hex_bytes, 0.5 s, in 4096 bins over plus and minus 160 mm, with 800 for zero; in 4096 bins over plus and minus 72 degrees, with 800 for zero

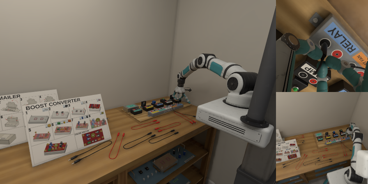R 435 495 1455, 0 100 8, -89 4 -46, 11, tips 0 -13 133, 113 -36 129, 8 11 133, -8 11 133, -113 -37 129. Base. Camera 570, 1 28 96, 100 -4 0

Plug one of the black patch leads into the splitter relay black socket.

800800800800800800FDF80080B8008008008008087F88058387AF814800800800800800800
